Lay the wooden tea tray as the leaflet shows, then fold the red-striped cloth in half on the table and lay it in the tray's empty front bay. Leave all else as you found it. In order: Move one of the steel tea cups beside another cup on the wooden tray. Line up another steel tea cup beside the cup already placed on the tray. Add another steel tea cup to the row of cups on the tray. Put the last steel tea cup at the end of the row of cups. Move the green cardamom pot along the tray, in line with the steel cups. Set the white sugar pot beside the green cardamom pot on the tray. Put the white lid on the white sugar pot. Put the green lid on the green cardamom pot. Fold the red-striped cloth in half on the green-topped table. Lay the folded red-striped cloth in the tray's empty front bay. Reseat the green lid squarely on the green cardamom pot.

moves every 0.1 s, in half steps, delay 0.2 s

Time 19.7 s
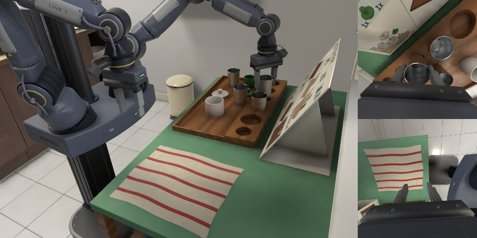C531 R458589416499600500414500550049e388496423 L572620502500600500403500474057e511529540

L496536501
L497530499500500500500
L497524499
L498518501
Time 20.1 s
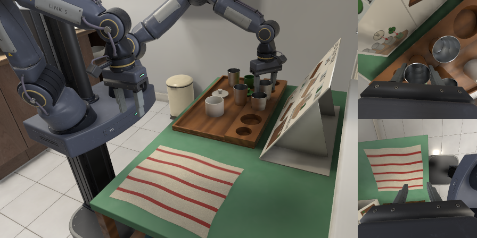C531 R458589416499600500414500550049e388496423 L572627502500600500403500474057e513532539

hold
L498502501
L498500501
hold
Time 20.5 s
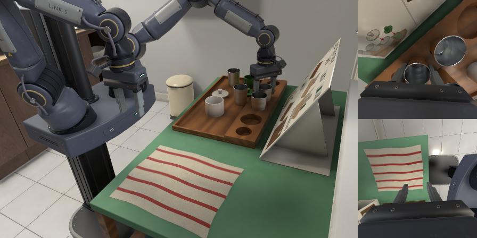C531 R458589416499600500414500550049e388496423 L572630502500600500403500474057e514533539

hold
L498498501
L498498501500500500515
hold
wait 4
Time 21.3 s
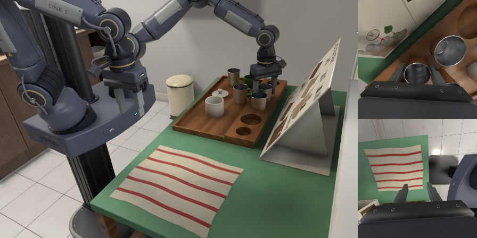C531 R458589416499600500414500550049e388496423 L572630502500600500403500474072e514533539

L497494499
L497476499
L497456499500500500508
L498444501
L494442502
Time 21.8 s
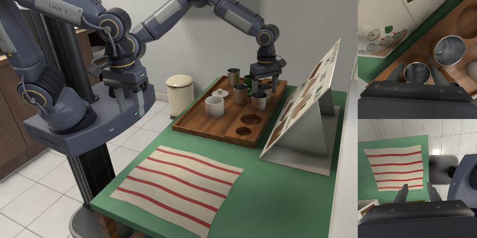C531 R458589416499600500414500550049e388496423 L572627502500600500403500474072e513531539

L479448506500498500500
L459460509500496500500
L435468515500492500500
L420478519500490500500
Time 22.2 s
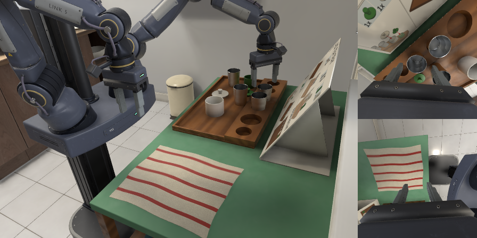C531 R458589416499600500414499550049e388496423 L569615503500600500404500473080e507524542

L420494519501492502500
L433510516501494502500
L455518512
L479518506500498500500
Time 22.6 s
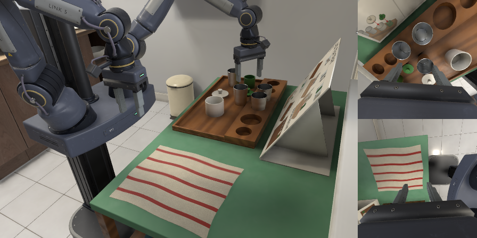C531 R457589416499600500414500550049e388496423 L553613506500600500405500468080e497514546

L490512502
hold
L498498501
hold
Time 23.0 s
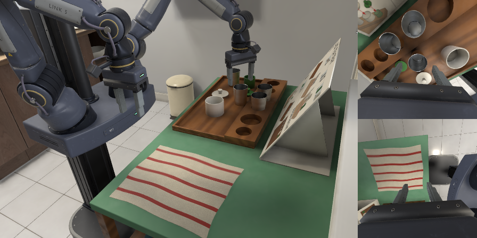C531 R458589416499600500414499550049e388496423 L549616507500600500406500466080e497514547

hold
L500516496
L502536493
L500550496
L499550498e527526499
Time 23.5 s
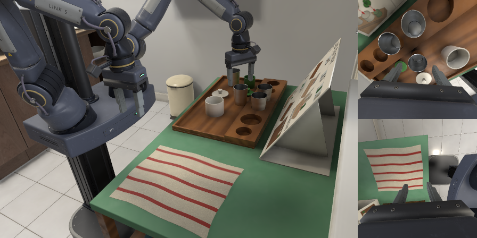C531 R457589416499600500414500550049e388496423 L549619507500600500406500466080e499516546

L498542501
L498528501
hold
L498502501
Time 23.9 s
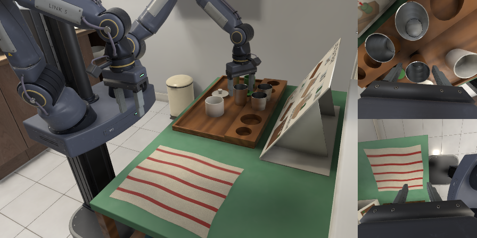C531 R458589416499600500414500550049e388496423 L550629506500600500406500466080e504520545

L496498501500498500460
L496498501500498500460
L498498501500500500460
hold
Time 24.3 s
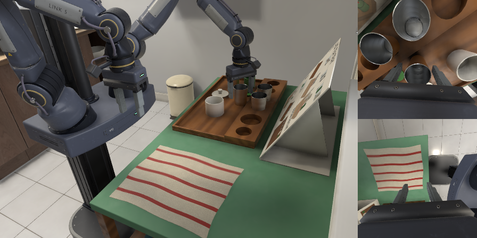C531 R458589416499600500414500550049e388496423 L549630506500600500406500465080e504520545

hold
L497498499500500500460
L497498499499500498460
L498498501499500498490
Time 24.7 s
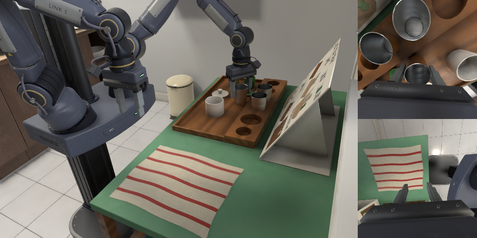C531 R458589416499600500414500550049e388496423 L549630506500600500406500466057e504520545

L498492501500500500490
L500470500500500500490
L500442500
L508418504
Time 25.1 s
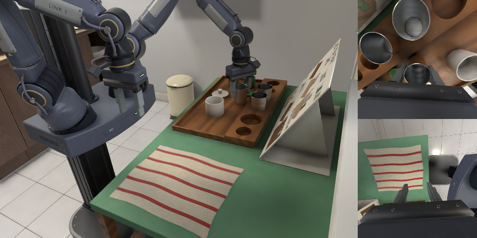C531 R458589416499600500414500550049e388496423 L549629506500600500406500466057e503519545

L521406509500502500500
L543414518500504500500
L565430525500506500500
L582454532501506502500
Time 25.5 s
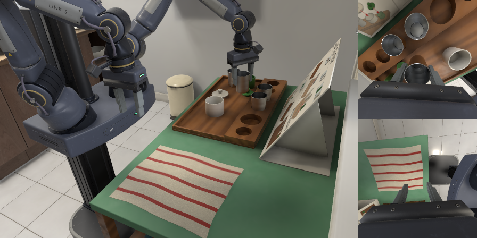C531 R457589416499600500414500550049e388496423 L553611508500600500406500467057e497514548

L590480535500506500500
L583510533500506500500
L573532531499506498500
L551556522
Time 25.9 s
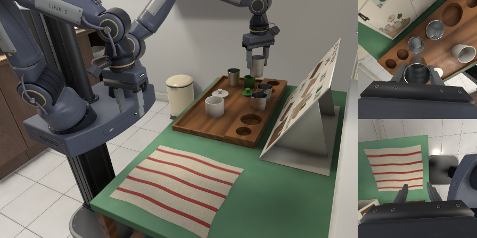C531 R458589416499600500414500550049e388496423 L573604515499600500404499472057e505522546

L531568514501502497500
L515560505
L503542501
L497520499
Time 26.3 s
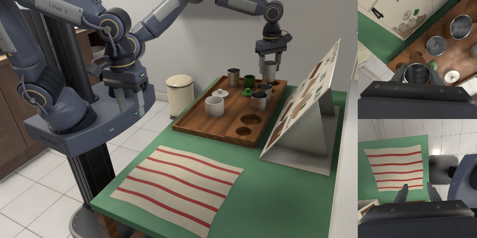C531 R458589416499600500414500550049e388496423 L582617519499600500404499474057e513532545

hold
hold
hold
hold
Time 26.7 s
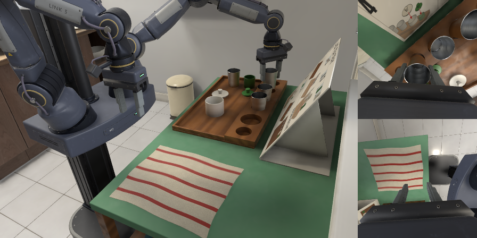C531 R458589416499600500414500550049e388496423 L582620519500600500404500474057e513533545

hold
hold
L496496500
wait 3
L498514501
L498530501
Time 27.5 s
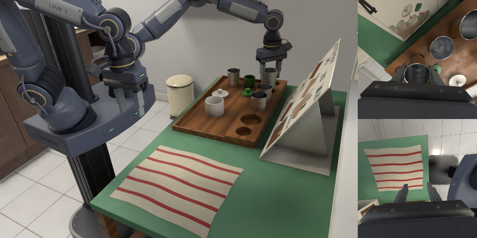C531 R458589416499600500414500550049e388496423 L582620519500600500404500474057e513533545

L496536501
L497530499
L497524499
L497518499
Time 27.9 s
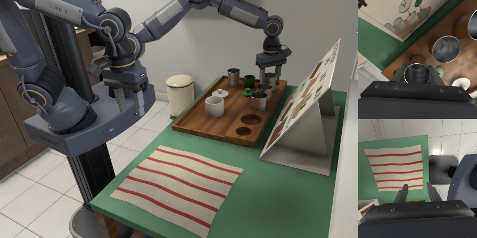C531 R458589416499600500414500550049e388496423 L582627519500600500404500474057e515536545

hold
L496500501
hold
L498498501
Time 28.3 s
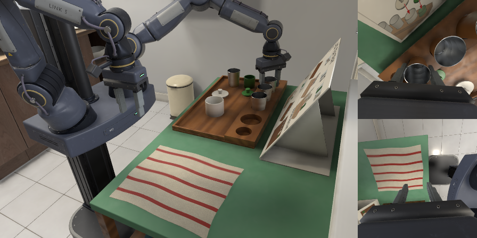C531 R458589416499600500414500550049e388496423 L582630519500600500404500474057e516537545

L498498501500500500515
hold
hold
hold
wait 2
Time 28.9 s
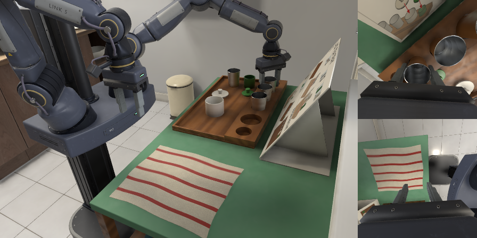C531 R458589416499600500414500550049e388496423 L582630519500600500404500474066e516537545

L497494499
L497472499
L497448499500500500508
L496438501
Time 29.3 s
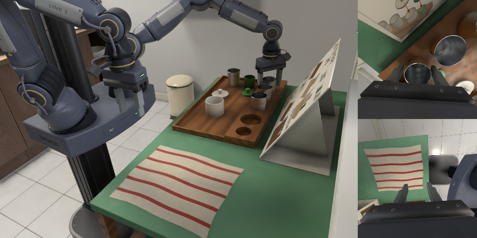C531 R458589416499600500414500550049e388496423 L581629519500600500404500474072e515536545

L490444508
L472454527e472466527
L450464548
L435472567
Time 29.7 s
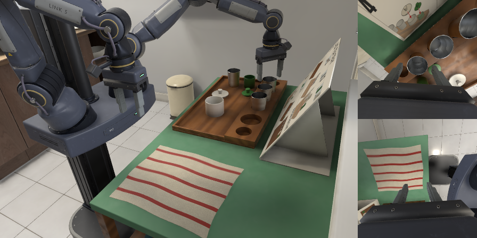C531 R458589416499600500414500550049e388496423 L580617520500600500404500474080e510530548

L429480573
L426488576
L426494576
L427502574
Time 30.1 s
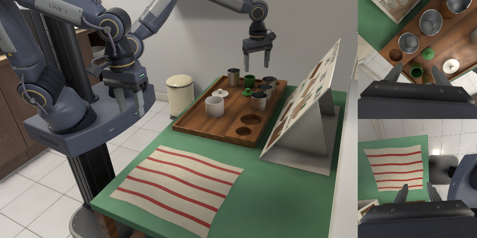C531 R458589416499600500414499550049e388496423 L567612535500600500404500474080e497518557

L433510567
L452516548
L472518527
L487512511
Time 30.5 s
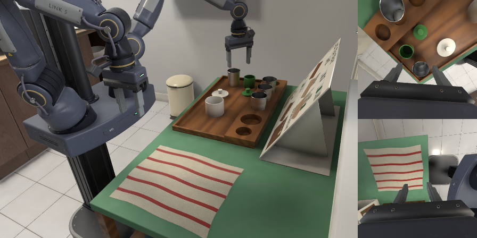C531 R457589416499600500414500550049e388496423 L551614550500600500404500474080e487512562

hold
hold
hold
hold
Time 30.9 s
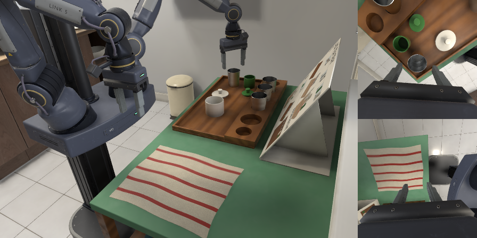C531 R458589416499600500414500550049e388496423 L550616552500600500404500474080e487512563

L499518498502502499500
L499538498
L499548498
L497548499
L497540499
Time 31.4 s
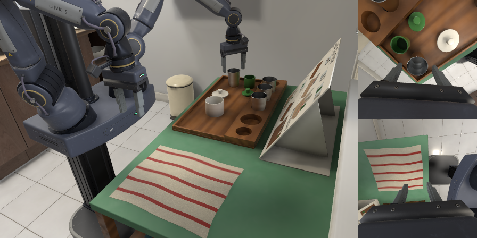C531 R458589416499600500414500550049e388496423 L550624552500600501403500474080e491515563

L497526499
L498512501
hold
hold
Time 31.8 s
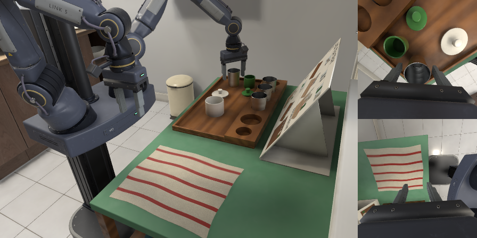C531 R458589416499600500414500550049e388496423 L550630552500600501403500474080e494518563

L497496499500500500460
L497498499500500500460
L497498499500500500460
L498498501500500500460
L498498501499500498460
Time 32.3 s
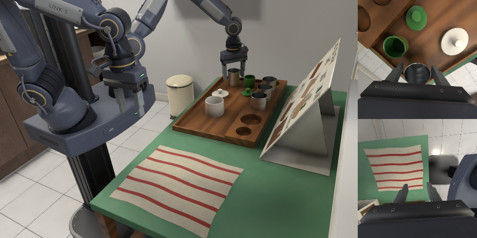C531 R458589416499600500414500550049e388496423 L550630552500600501403500474056e494518563

L498498501499500498490
L497494499500500500490
L497472499500500500490
L499446498
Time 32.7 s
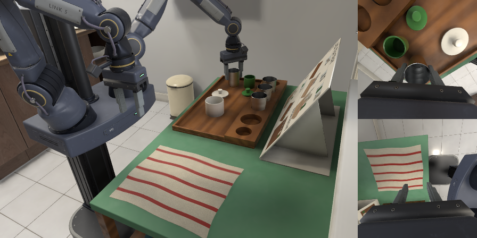C531 R458589416499600500414500550049e388496423 L550630552500600500403500474056e494517564

L505428496
L516424492
L537436484
L557452477
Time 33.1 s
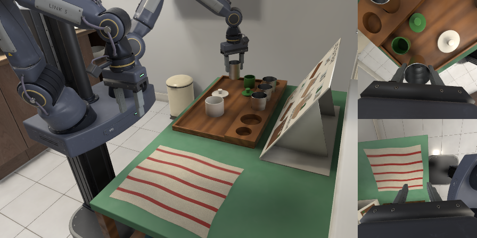C531 R457589416499600500414500550049e388496423 L553614550500600500403501475056e489512562

L578474469e552538490
L591490462e567554484
L592508462e574564475
L594518461
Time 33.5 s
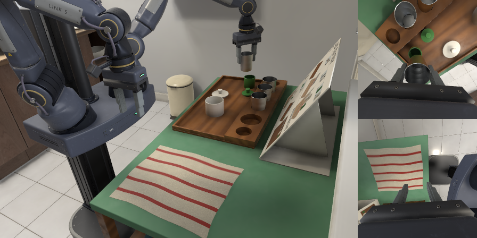C531 R458589416499600500414500550049e388496423 L568610544500600500403500474056e498519560

L588530466
L576538470
L553538481
L526530490
